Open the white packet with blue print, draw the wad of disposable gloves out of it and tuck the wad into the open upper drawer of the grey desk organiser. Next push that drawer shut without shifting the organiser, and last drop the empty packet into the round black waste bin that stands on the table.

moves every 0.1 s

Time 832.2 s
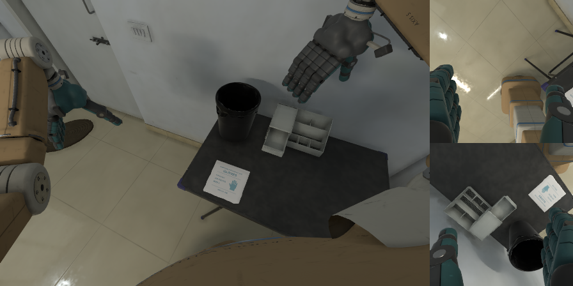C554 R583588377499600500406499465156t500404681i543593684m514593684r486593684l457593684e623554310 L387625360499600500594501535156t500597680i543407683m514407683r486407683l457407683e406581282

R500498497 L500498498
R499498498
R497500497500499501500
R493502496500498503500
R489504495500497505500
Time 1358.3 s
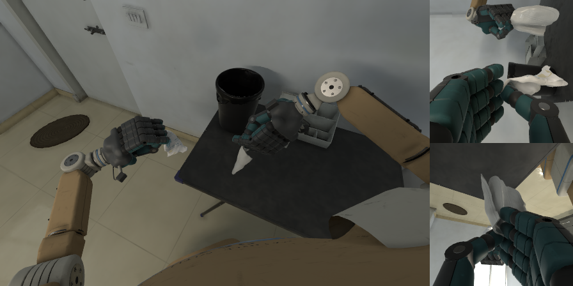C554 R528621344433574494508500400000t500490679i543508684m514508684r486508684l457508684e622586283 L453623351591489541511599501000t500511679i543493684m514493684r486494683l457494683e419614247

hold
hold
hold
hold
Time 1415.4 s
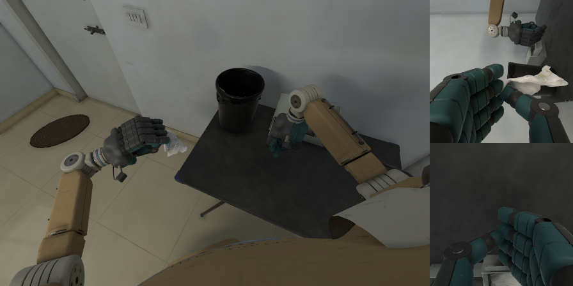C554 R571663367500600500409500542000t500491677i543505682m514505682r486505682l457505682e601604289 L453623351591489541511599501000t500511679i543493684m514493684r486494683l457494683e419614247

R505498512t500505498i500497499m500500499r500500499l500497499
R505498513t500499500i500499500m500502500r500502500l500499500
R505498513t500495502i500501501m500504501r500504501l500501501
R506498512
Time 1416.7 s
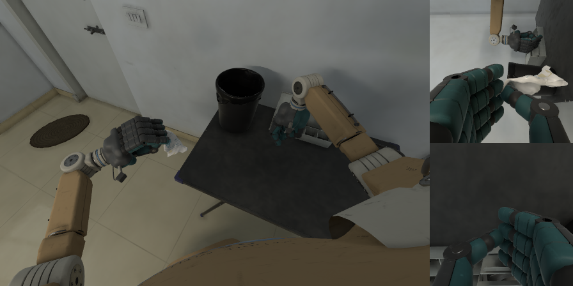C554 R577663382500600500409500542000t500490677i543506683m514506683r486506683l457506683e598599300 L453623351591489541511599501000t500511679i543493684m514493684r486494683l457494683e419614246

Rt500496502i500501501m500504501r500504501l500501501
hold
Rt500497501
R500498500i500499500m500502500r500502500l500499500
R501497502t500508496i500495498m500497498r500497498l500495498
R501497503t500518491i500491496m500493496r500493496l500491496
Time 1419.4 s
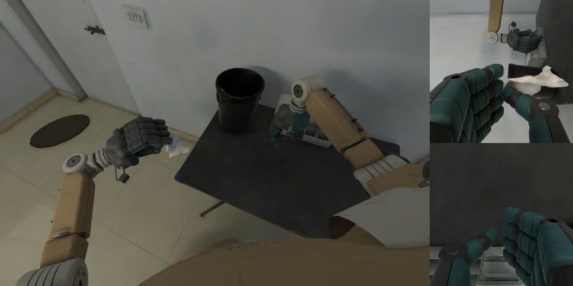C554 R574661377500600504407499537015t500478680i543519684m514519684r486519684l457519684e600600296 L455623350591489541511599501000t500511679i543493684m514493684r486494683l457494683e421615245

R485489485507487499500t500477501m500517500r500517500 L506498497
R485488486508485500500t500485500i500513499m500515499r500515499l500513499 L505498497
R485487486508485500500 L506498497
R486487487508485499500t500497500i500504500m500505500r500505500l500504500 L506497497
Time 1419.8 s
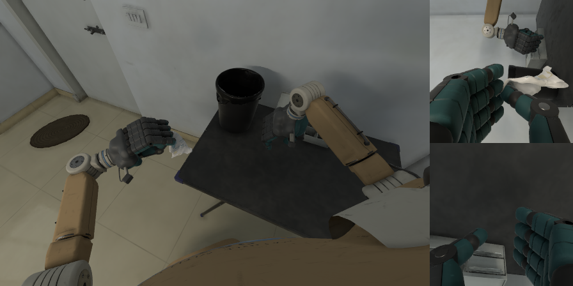C554 R568656372499599516401497515050t500460680i543536683m514536683r486536683l457536683e603603287 L458623349591489541511599501000t500511679i543493684m514493684r486494683l457494683e423616244

R486488488509485499500 L506497496
R486488489509485500500 L506498496
R486488489508485500500 L506498497
R486489489508485500500m500499500r500499500 L505497498
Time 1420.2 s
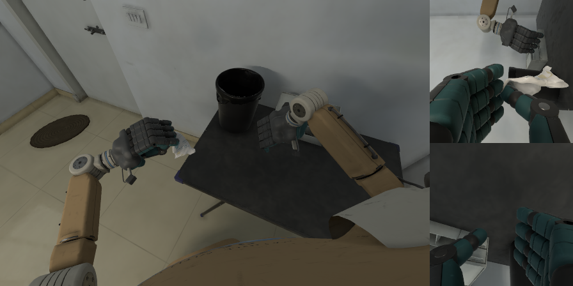C554 R562652368495596528400497491051t500460680i543537684m514537684r486537684l457537684e605604279 L461622349591489541511599502000t500511679i543493684m514493684r486494683l457494683e425617244

R485490490508484501500 L505498497
R485490490507484502500 L506498496
R486489490507485502500 L506498497
R485489491507485503500 L506498497
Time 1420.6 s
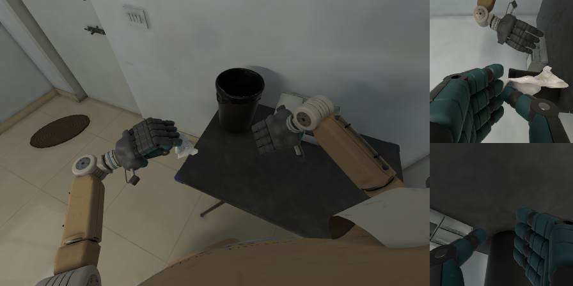C554 R555648364485592536405497468050t500460680i543536684m514536684r486536684l457536684e609604273 L464622348591489541511599501000t500511679i543493684m514493684r486494683l457494683e427618243

R484490492507484503500 L506497497
R484491492506484503500 L505497497
R484491492506484504500 L505498497
R484492493506483504500 L505498497
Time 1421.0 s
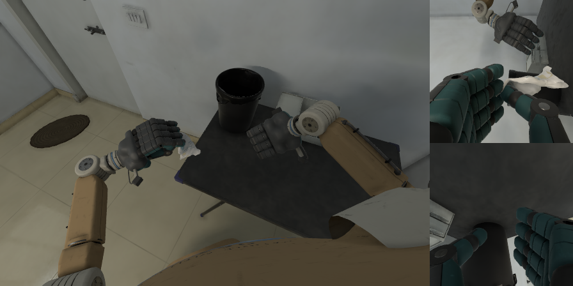C554 R548645362471587539416497445050t500460680i543536684m514536684r486536684l457536684e612602268 L466622347591489541511599501000t500511679i543493684m514493684r486494683l457494683e430618242

R483492494506483504500 L506498497
R483492494506483505500 L506498497
R482492493505483505500 L505498497
R482492493505483505500 L503498497
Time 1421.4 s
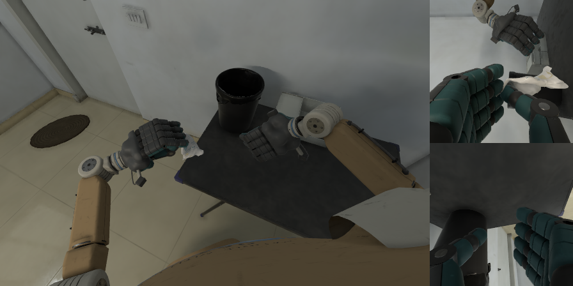C554 R540642359456582537433497426050t500460680i543536684m514536684r486536684l457536684e615599267 L469621347591489541511599501000t500511679i543493684m514493684r486494683l457494683e432619241

R481491494505483505500
R481492494505482506500
R480492495504482506500
R480493495504483505500
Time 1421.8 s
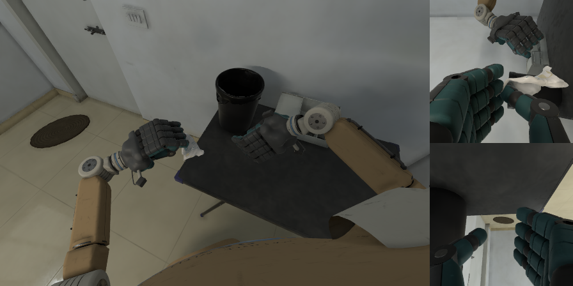C554 R533640358442576529453498412050t500460680i543536684m514536684r486536684l457536684e615599269 L469621347591489541511599501000t500511679i543493684m514493684r486494683l457494683e432619241

R480494494503484505500
R480494493503485505500
R480494494502485504500
R479495495501484504500
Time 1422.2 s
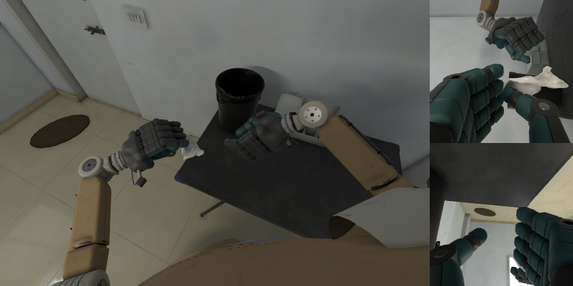C554 R524638355431571517475499403050t500460680i543536684m514536684r486536684l457536684e611602273 L469621347591489541511599501000t500511679i543493684m514493684r486494683l457494683e432619241

R478495495501484505500
R477495494501484505500
R476495493501484504500
R475495493501483504500
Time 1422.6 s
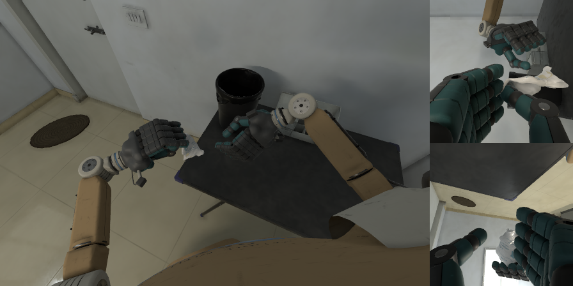C554 R512636353424565498502500400050t500460680i543536684m514536684r486536684l457536684e601607280 L469621346591489541511599501000t500511679i543493684m514493684r486494683l457494683e432619240

R477495494501484504500
R486496496500490503500
R495498498
hold
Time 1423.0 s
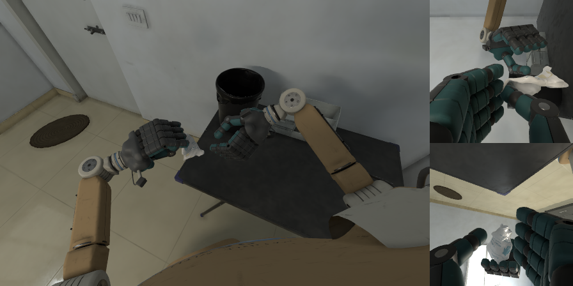C554 R508636351422562489515501401050t500460680i543536684m514536684r486536684l457536684e594609284 L469622346591489541511599501000t500511679i543493684m514493684r486494683l457494683e433619240

hold
R500498499
hold
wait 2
R491503497500497502500t500503500i500497500m500497500r500497500l500497500
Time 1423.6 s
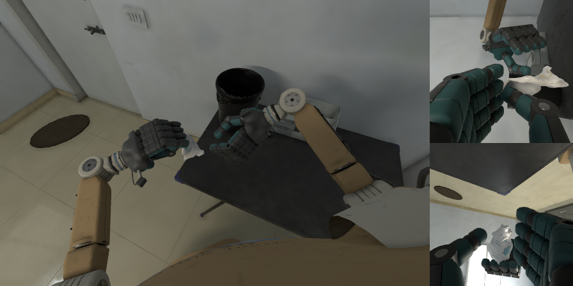C554 R508635351422562489515500401050t500460680i543536684m514536684r486536684l457536684e594609285 L469621346591489541511599501000t500511679i543493684m514493684r486494683l457494683e433619240

R483507496499495505500t500505500i500495500m500495500r500495500l500495500
R479508496498494506500i500495500m500495500r500495500l500495500
R481507496499494505500t500505500i500495500m500495500r500495500l500495500
R484505496500495503500t500505500i500495500m500495500r500495500l500495500
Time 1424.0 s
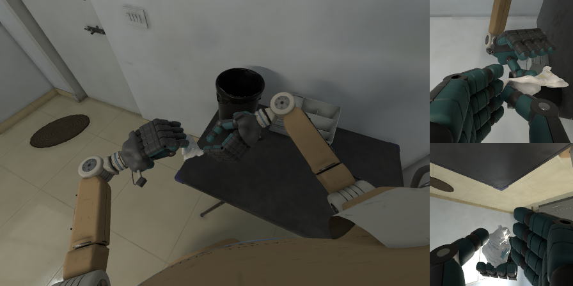C554 R500639350419555481523500403041t500464680i543531684m514531684r486531684l457531684e585613286 L469622346591489541511599501000t500511679i543493684m514493684r486494683l457494683e433619240

R486504495500497502500t500505500i500496500m500496500r500496500l500496500
R486502494t500505500i500497500m500497500r500497500l500497500
R487501494500499501500t500503500i500499500m500499500r500499500l500499500
R487500495t500507498i500497499m500497499r500497499l500497499
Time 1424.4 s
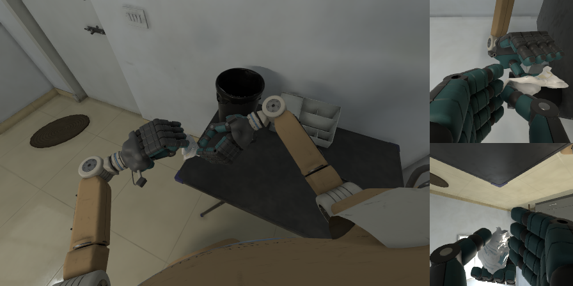C554 R494641348418553478526500403032t500469680i543527683m514527683r486527683l457527683e579615286 L469621346591489541511599501000t500511679i543493684m514493684r486494683l457494683e433619240

R488500495t500501500i500499500m500499500r500499500l500499500
R489499495t500505499i500498500m500498500r500498500l500498500
R491499495t500499500i500501500m500501500r500501500l500501500
R494498497t500499501i500501500m500501500r500501500l500501500
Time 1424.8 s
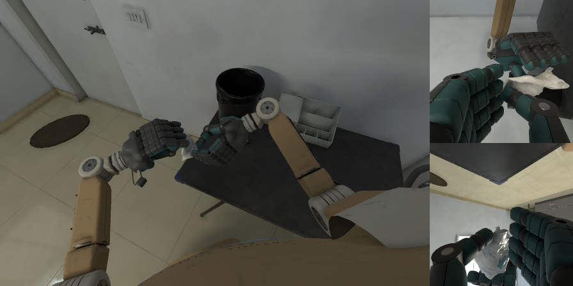C554 R489642347418553478526500404027t500472680i543525683m514525683r486525683l457525683e575616285 L469621346591489541511599501000t500511679i543493684m514493684r486494683l457494683e433619240

hold
R499498499
hold
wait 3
R500499498
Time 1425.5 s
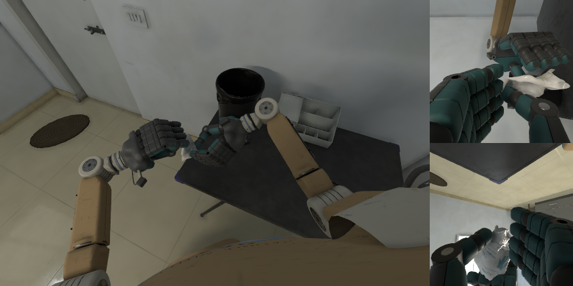C554 R489642346418553478526500404030t500470681i543526683m514526683r486526683l457526683e574617285 L469621346591489541511599501000t500511679i543493684m514493684r486494683l457494683e433619240

hold
R499499499
hold
hold
R499498500t500497500i500503500m500503500r500503500l500503500
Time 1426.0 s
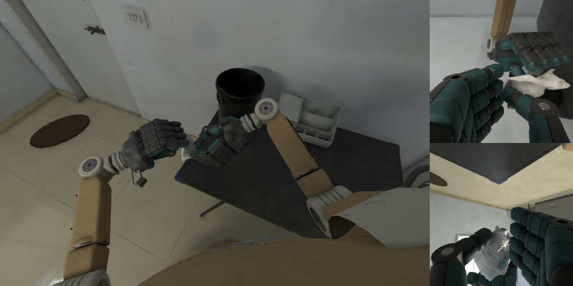C554 R489642346418553478526500404030t500470681i543526683m514526683r486526683l457526683e574617285 L469621346591489541511599501000t500511679i543493684m514493684r486494683l457494683e433619240

R499498501t500492500i500509500m500509500r500509500l500509500
R500498502t500486500i500514500m500514500r500514500l500514500
R500498502t500486500i500513500m500513500r500513500l500513500
R499498502
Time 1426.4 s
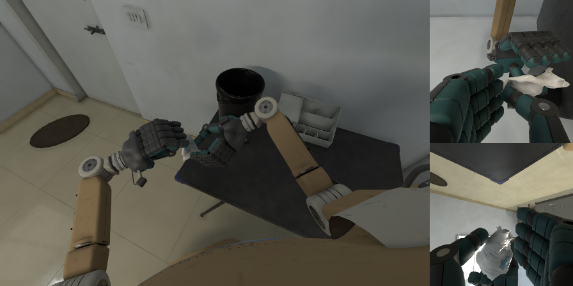C554 R489642348418553478526500404052t500461681i543538683m514538683r486538683l457538683e574616286 L469621346591489541511599501000t500511679i543493684m514493684r486494683l457494683e433619240

R499498502
R499498502
R499498502
R499498503
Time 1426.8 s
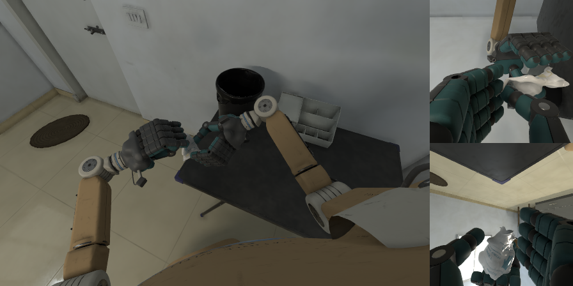C554 R489642349418553478526500404061t500455681i543542683m514542683r486542683l457542683e574616287 L469621346591489541511599501000t500511679i543493684m514493684r486494683l457494683e433619240

R499498503
R500498502
R499498501
R497498500
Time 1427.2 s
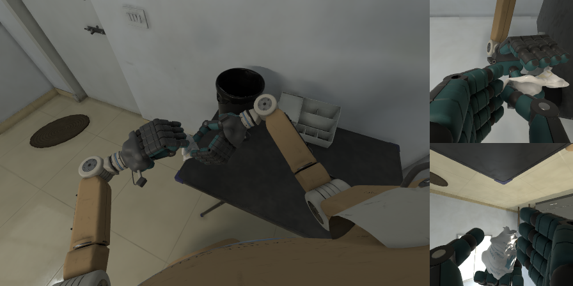C554 R488641351418553478526500404061t500455681i543542683m514542683r486542683l457542683e573615288 L469621346591489541511599501000t500511679i543493684m514493684r486494683l457494683e433619240

R494497499
R491497496
R488496494
R487496493
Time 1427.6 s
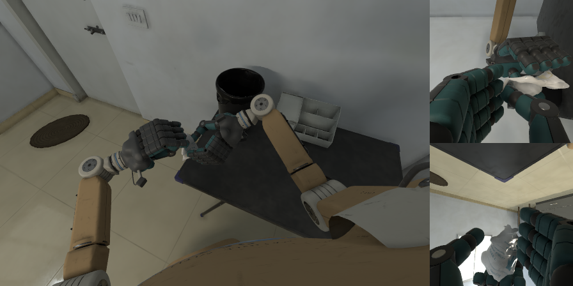C554 R485641350418553478526500404061t500455681i543542683m514542683r486542683l457542683e570616288 L469621346591489541511599501000t500511679i543493684m514493684r486494683l457494683e433619240

R489496494
R493497496
hold
hold
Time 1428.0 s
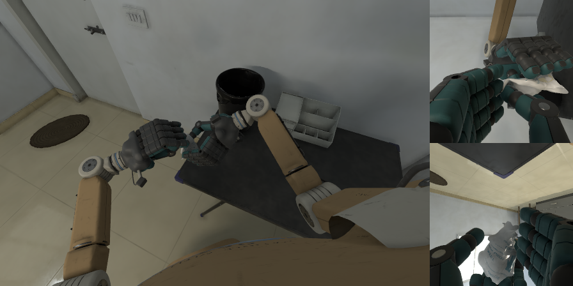C554 R482640348418553478526500404061t500455681i543542683m514542683r486542683l457542683e568617287 L469621346591489541511599501000t500511679i543493684m514493684r486494683l457494683e433619240

hold
Rt500505500i500495500m500495500r500495500l500495500
R500498498
R500498497t500505500i500495500m500495500r500495500l500495500
Rt500505500i500495500m500495500r500495500l500495500
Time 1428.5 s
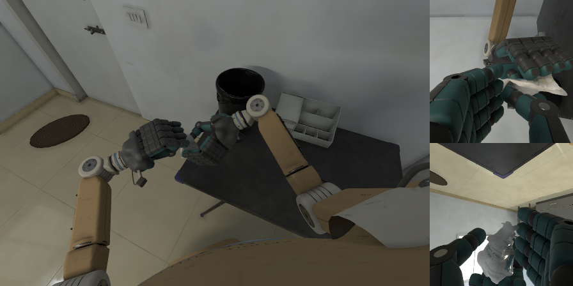C554 R482640348418553478526500404053t500459681i543537683m514537683r486537683l457537683e568617287 L469621346591489541511599501000t500511679i543493684m514493684r486494683l457494683e433619240

R500499497t500505500i500495500m500495500r500495500l500495500
Rt500506500i500495500m500495500r500495500l500495500
R500498497t500506500i500495500m500495500r500495500l500495500
Rt500506500i500495500m500495500r500495500l500495500
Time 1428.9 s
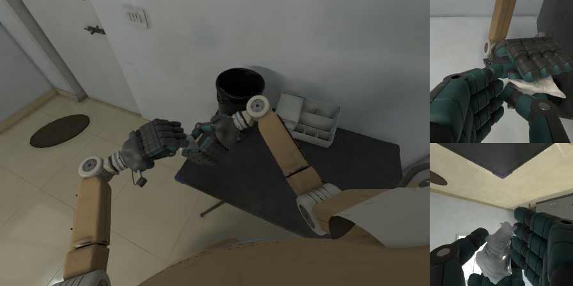C554 R482640348418553478526500404042t500464681i543531683m514531683r486531683l457531683e568617286 L469621346591489541511599501000t500511679i543493684m514493684r486494683l457494683e433619240

R501498497t500506500i500495500m500495500r500495500l500495500
Rt500506500i500495500m500495500r500495500l500495500
Rt500506500i500495500m500495500r500495500l500495500
R500498498t500506500i500495500m500495500r500495500l500495500
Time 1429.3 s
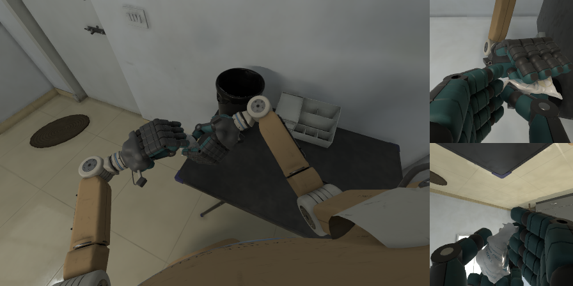C554 R482640347418553478526500404030t500470681i543526683m514526683r486526683l457526683e568617286 L469621346591489541511599501000t500511679i543493684m514493684r486494683l457494683e433619240

R500498497t500506500i500495500m500495500r500495500l500495500
Rt500506500i500495500m500495500r500495500l500495500
R500498497t500506500i500495500m500495500r500495500l500495500
Rt500506500i500495500m500495500r500495500l500495500
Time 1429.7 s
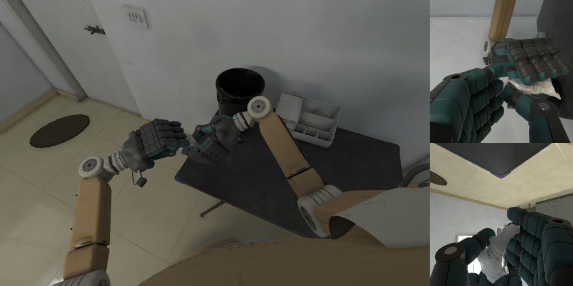C554 R483640346418553478526500404018t500476681i543520683m514520683r486520683l457520683e569617285 L469621346591489541511599501000t500511679i543493684m514493684r486494683l457494683e433619240

Rt500506500i500495500m500495500r500495500l500495500
Rt500506500i500495500m500495500r500495500l500495500
Rt500506500i500495500m500495500r500495500l500495500
Rt500506500i500495500m500495500r500495500l500495500
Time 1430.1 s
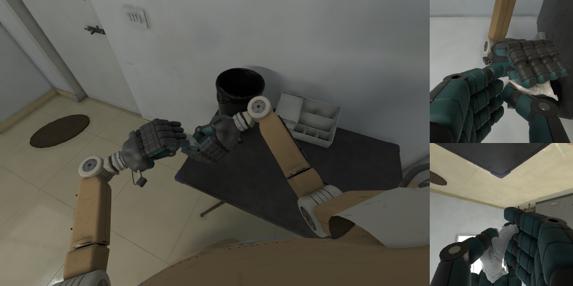C554 R483640346418553478526500404006t500482681i543514683m514514683r486514683l457514683e569617285 L469621346591489541511599501000t500511679i543493684m514493684r486494683l457494683e433619240

Rt500506500i500495500m500495500r500495500l500495500
Rt500506500i500495500m500495500r500495500l500495500
Rt500506500i500495500m500495500r500495500l500495500
Rt500506500i500495500m500495500r500495500l500495500
Rt500506500i500495500m500495500r500495500l500495500
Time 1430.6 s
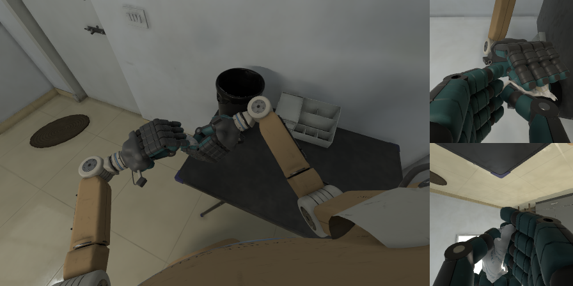C554 R483640346418553478526500404000t500487681i543509684m514509684r486509684l457509684e569617285 L469621346591489541511599501000t500511679i543493684m514493684r486494683l457494683e433619240

Rt500506497i500498499m500498499r500498499l500498499
Rt500517492i500492497m500492497r500492497l500492497
Rt500527485i500488494m500488494r500488494l500488494
Rt500530483i500486494m500486494r500486494l500486494
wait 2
L500497498t500478488i500509495m500509495r500508495l500508495
Lt500492495i500498498m500499498r500498498l500498498
L500497499t500509500i500487500m500488500r500488500l500487500
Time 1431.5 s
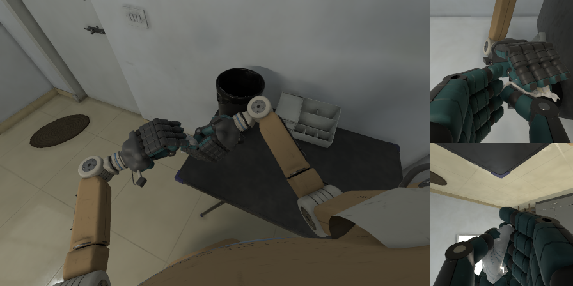C554 R483640346418553478526500404000t500488681i543507684m514507684r486507684l457507684e569617285 L469621346591489541511599501000t500511679i543492683m514492683r486492683l457492683e433619240

L499497499t500516501i500485500m500491499r500490499l500485500
L499496499t500519502i500487501m500485501r500487501l500487501
L500496498t500512502m500492501
Lt500506501
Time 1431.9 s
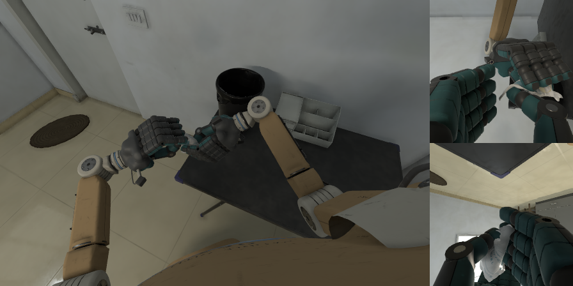C554 R483640346418553478526500404000t500488681i543507684m514507684r486507684l457507684e569617285 L469620346591489541511599502020t500524680i543478683m514478683r486478683l457478683e433619240

L500498498t500504501
L500497499
L499497498t500506501i500497500m500497500r500497500l500497500
L495497496t500512500i500492500m500492500r500492500l500492500
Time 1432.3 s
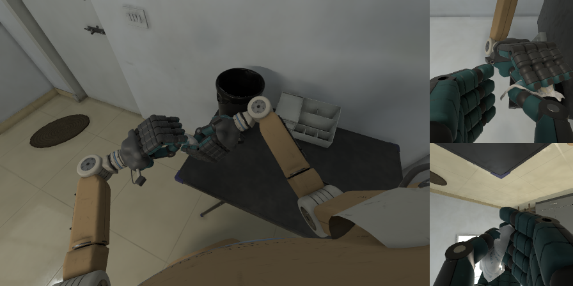C554 R483640346418553478527500404000t500488681i543507684m514507684r486507684l457507684e569617285 L469620346591489541511599501024t500526680i543477684m514477684r486477684l457477684e433619240

L491498494t500513500i500492500m500492500r500492500l500492500
L486499493t500512500
L483500491t500502500i500499500m500499500r500499500l500499500
L480499490t500504500i500495500m500495500r500495500l500495500
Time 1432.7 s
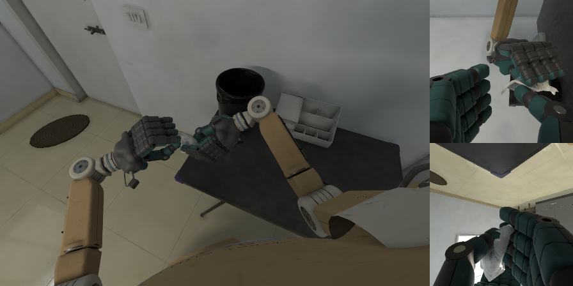C554 R483640347418553478526500404000t500488681i543507684m514507684r486507684l457507684e569617285 L464620344591489541511599501043t500538681i543469684m514469684r486469684l457469684e429619238

L479499489t500507500i500490500m500490500r500490500l500490500
L478498488i500490500m500490500r500490500l500490500
L476497487
L473496486
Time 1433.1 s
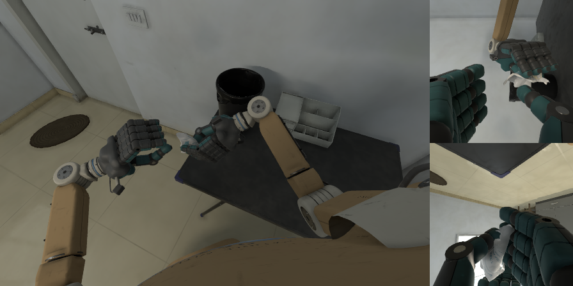C554 R483640347418553478526500404000t500488681i543507684m514507684r486507684l457507684e569617285 L454619339591489541511599501057t500543680i543460684m514460684r486460684l457460684e422619234

L470496484
L469496484
L469496484
L470497484
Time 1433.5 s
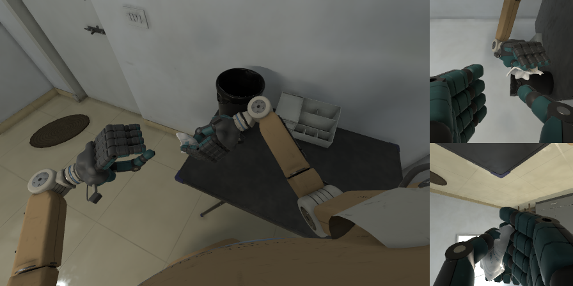C554 R483640347418553478526500404000t500488681i543507684m514507684r486507684l457507684e569617286 L441618333591490541511599501059t500544680i543459684m514459684r486459684l457459684e412617229

L472497485
L483497490
hold
hold
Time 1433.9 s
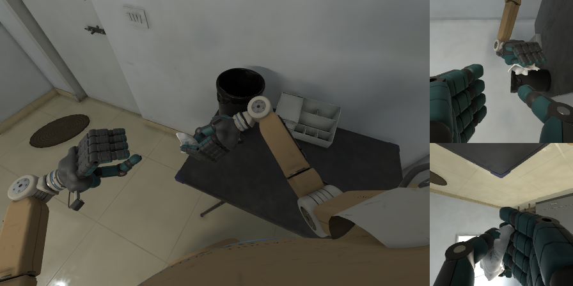C554 R483640347418553478526500404000t500488681i543507684m514507684r486507684l457507684e569617286 L433618329591489541511599501059t500544680i543459684m514459684r486459684l457459684e406615227

hold
hold
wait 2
L502499500
hold
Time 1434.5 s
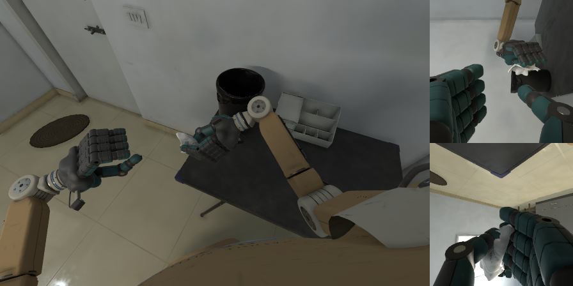C554 R483640347418553478526500404000t500488681i543507684m514507684r486507684l457507684e569617286 L433618329591489541511599501059t500544680i543459684m514459684r486459684l457459684e406615227

L501499499
hold
hold
R509490505500505499500
R518482512500510498500
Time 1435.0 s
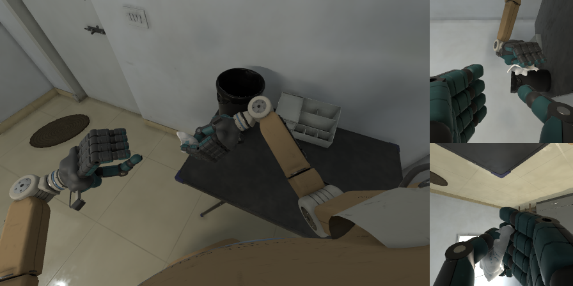C554 R484639348418553480524500403000t500488681i543507684m514507684r486507684l457507684e571617285 L434618329591489541511599501059t500544680i543459684m514459684r486459684l457459684e407615227

R522479516500512498500
R521479516500513498500
R520479516500513498500
R519478516500513497500
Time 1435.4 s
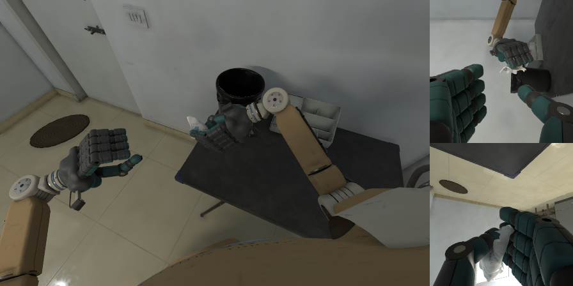C554 R493630355418557496505500400000t500488681i543507684m514507684r486507684l457507684e583614286 L433618329591489541511599501059t500544680i543459684m514459684r486459684l457459684e406615227

R518478516499514497500
R517477516499514497500
R517477517499515497500
R517476518499516496500
